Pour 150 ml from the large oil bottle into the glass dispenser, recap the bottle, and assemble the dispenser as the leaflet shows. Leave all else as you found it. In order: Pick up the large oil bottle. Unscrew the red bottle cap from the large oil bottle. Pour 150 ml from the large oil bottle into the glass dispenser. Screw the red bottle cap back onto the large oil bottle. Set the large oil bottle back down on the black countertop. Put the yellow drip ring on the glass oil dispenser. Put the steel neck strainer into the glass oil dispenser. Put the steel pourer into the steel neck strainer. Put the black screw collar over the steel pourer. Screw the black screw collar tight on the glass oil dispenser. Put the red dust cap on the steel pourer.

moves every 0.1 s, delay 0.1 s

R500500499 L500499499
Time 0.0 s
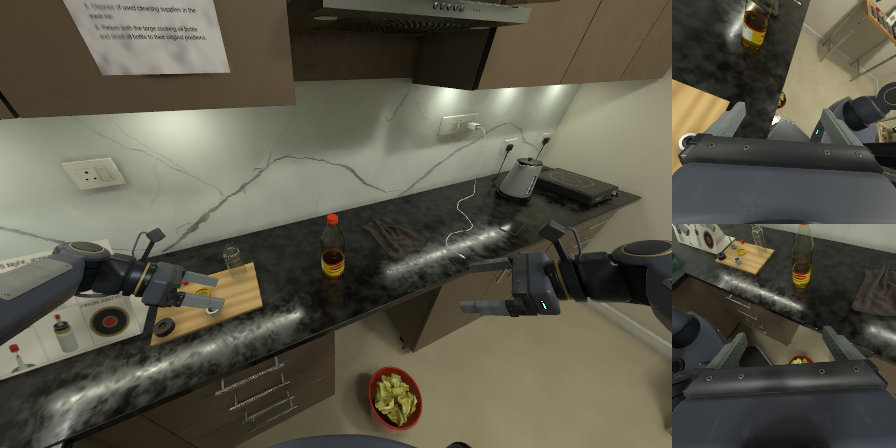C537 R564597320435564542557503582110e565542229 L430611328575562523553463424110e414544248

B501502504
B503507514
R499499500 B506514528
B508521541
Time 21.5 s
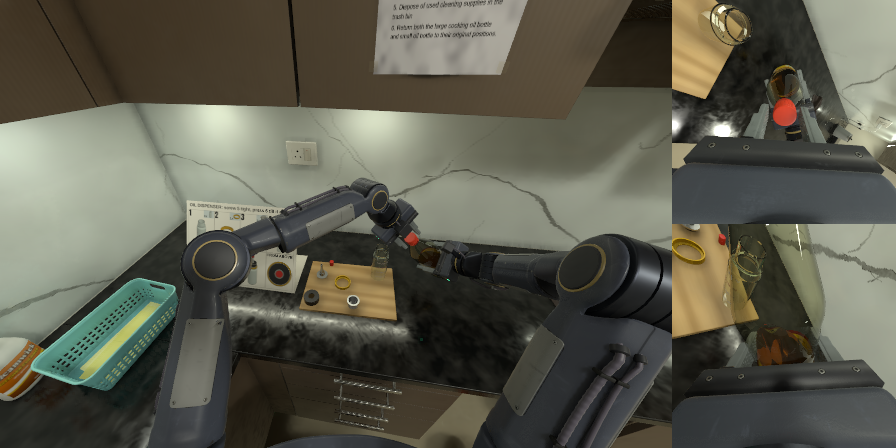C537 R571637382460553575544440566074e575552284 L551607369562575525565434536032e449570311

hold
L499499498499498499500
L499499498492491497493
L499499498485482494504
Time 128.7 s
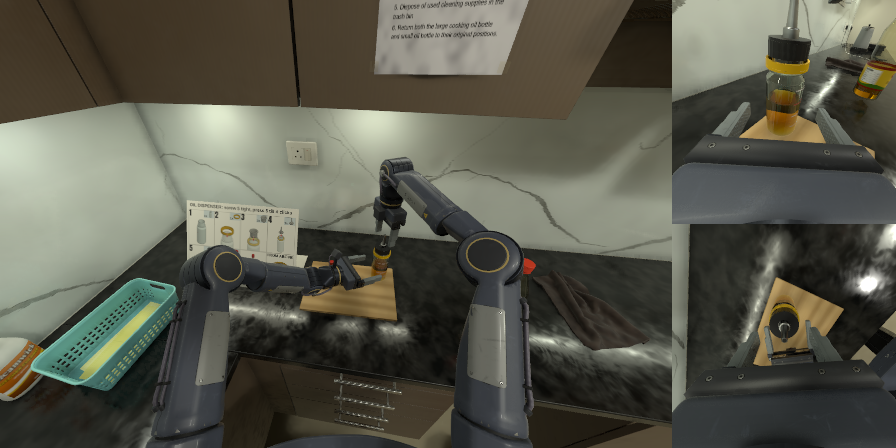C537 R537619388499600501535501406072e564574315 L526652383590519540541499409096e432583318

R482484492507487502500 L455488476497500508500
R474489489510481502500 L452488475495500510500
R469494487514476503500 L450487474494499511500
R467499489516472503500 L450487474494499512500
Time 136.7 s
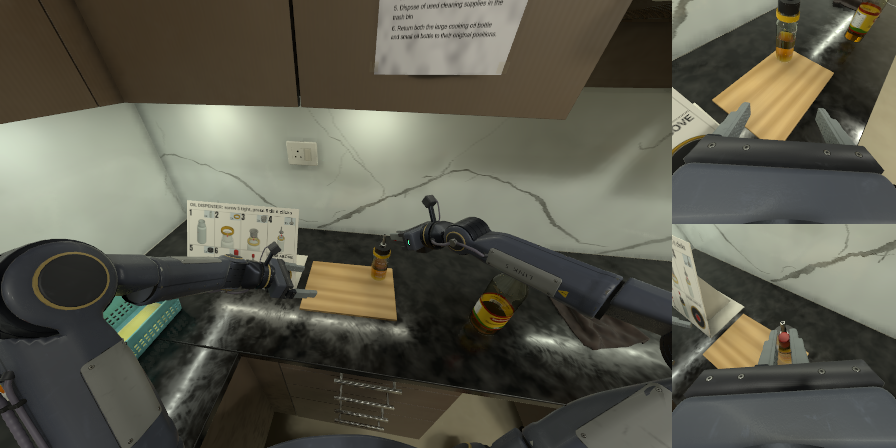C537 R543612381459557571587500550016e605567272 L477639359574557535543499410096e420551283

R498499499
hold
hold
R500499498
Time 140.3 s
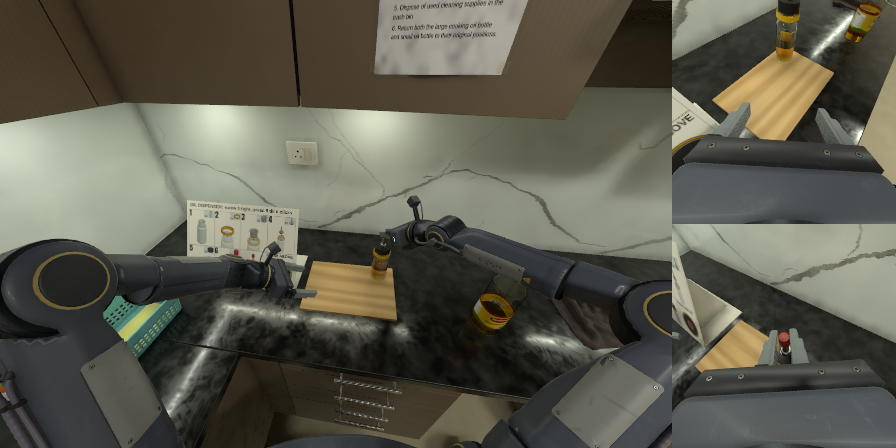C537 R537618390459557571587500550016e602570283 L477639359574557535543499410096e420551284

R500500499500500499522
hold
hold
hold
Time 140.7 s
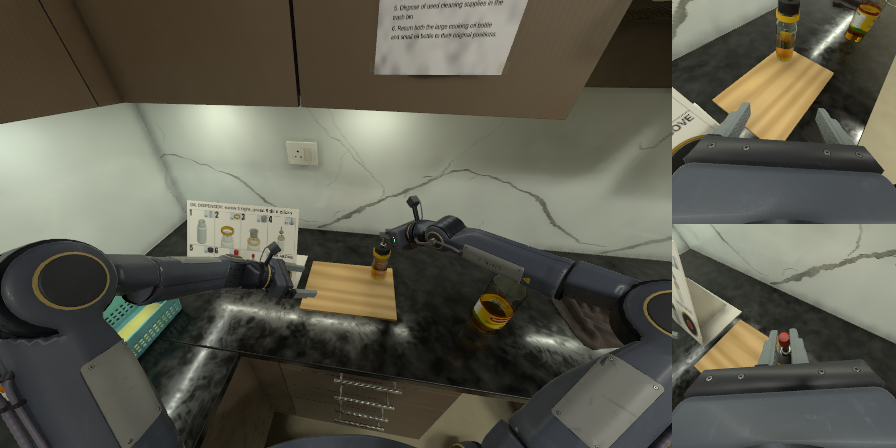C537 R537618390459557571587500550016e602570283 L477639359574557535543499410096e420551284

hold
R500498499500500500500
hold
hold
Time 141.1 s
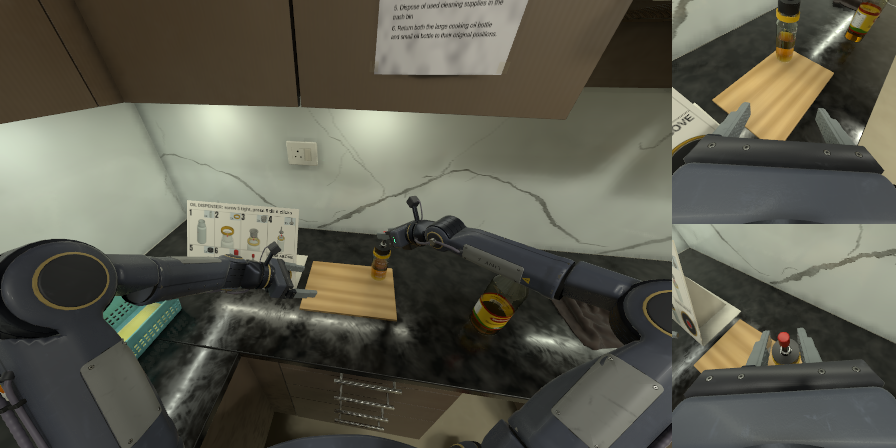C537 R537618390459557571587500550038e602570283 L477639359574557535543499410096e420551283

hold
R501498496
R503495492
R507491486
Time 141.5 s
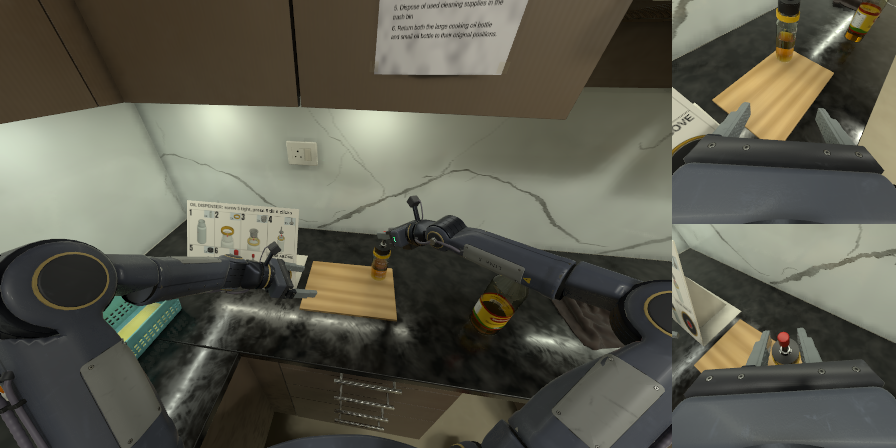C537 R538617389459557571587500550038e603569281 L477639359574557535543499410096e420551283

R511488480
R514485474
R516484471
R517485469
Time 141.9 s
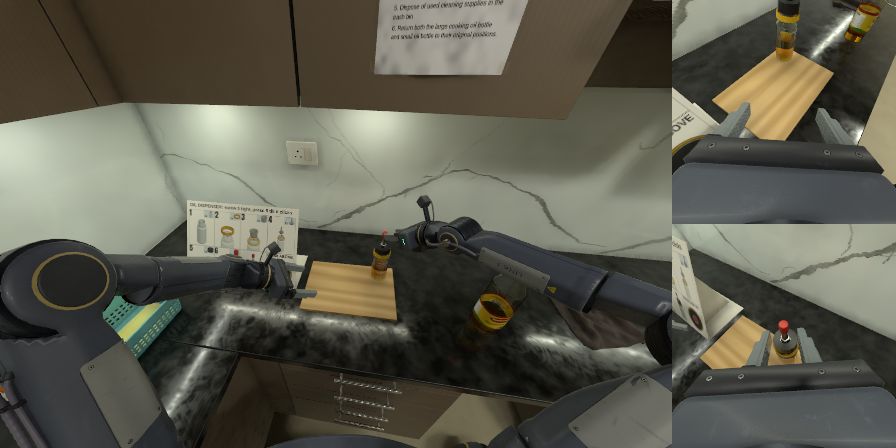C537 R544611379459557572587499550038e606567269 L477639359574557535543499410096e420551283

R517487469
R515488472
R513490477
R509493483
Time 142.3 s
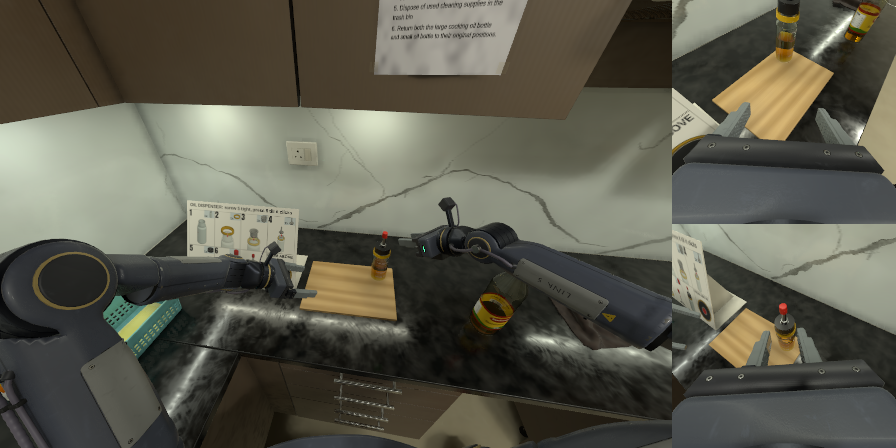C537 R550606367460557572587499550038e609567255 L477639359574557535543499410096e420551284

R505496489
hold
R500499498
hold
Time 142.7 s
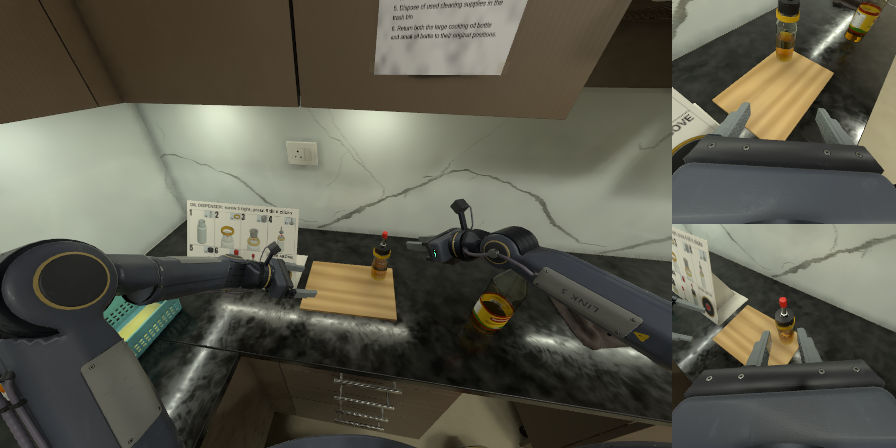C537 R552606364459557571587499550038e610568252 L477639359574557535543499410096e420551284

hold
R500499499
hold
hold
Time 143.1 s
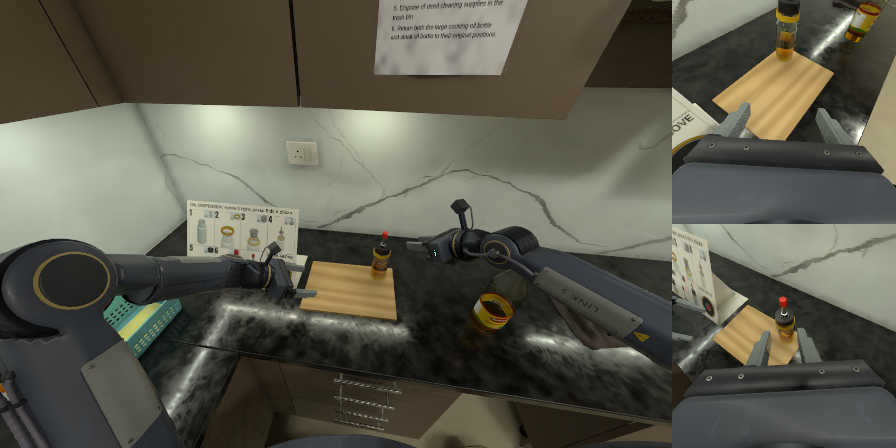C537 R552606364459557571587500550038e610568252 L477639359574557535543499410096e420551284

hold
hold
hold
hold
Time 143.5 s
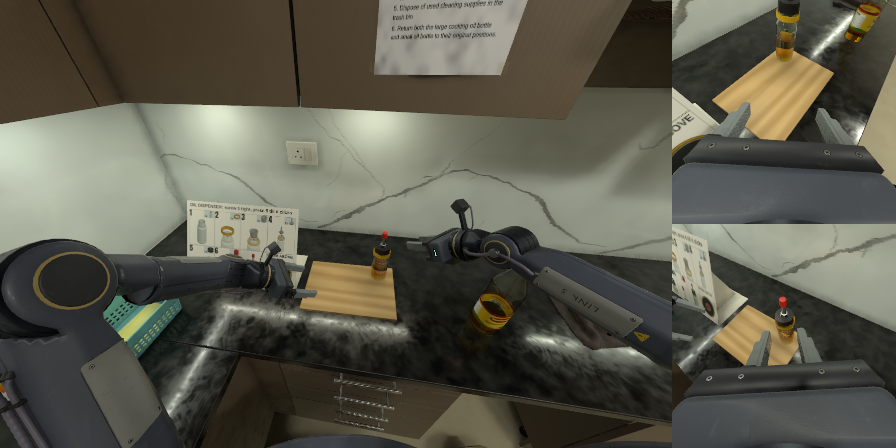C537 R552606364459557571587500550038e610568252 L477639359574557535543499410096e420551284

hold
hold
hold
hold
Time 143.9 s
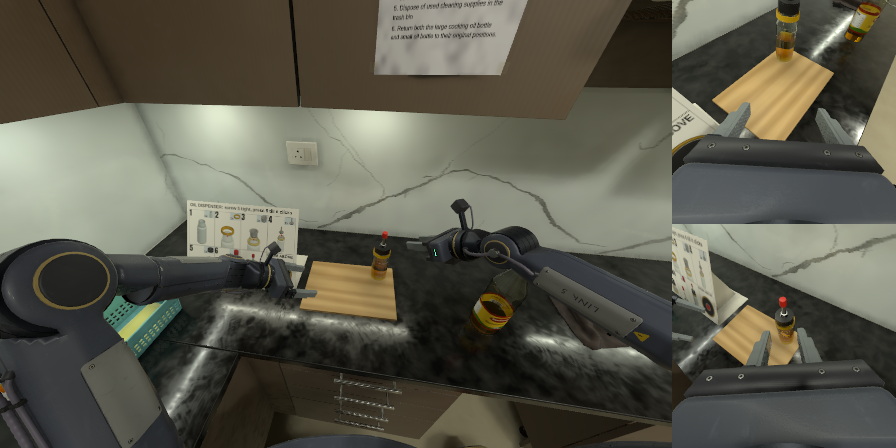C537 R552606364459557571587500550038e610568252 L477639359574557535543499410096e420551284

hold
hold
hold
hold
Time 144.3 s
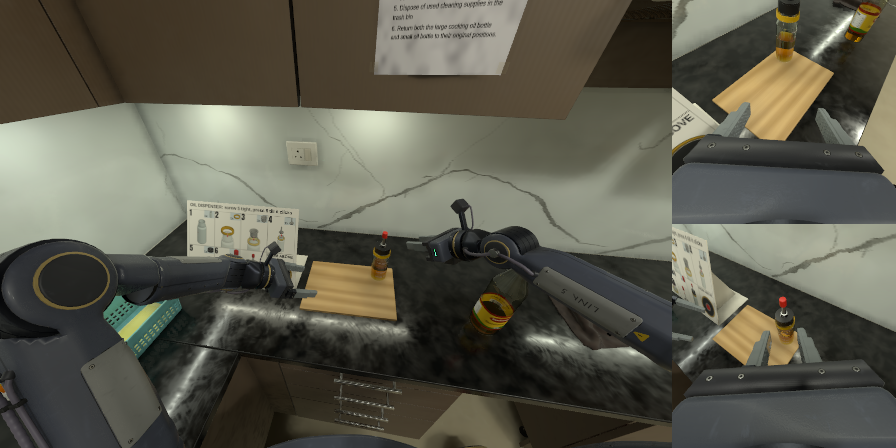C537 R552606364459557571587500550038e610568252 L477639359574557535543499410096e420551284

done
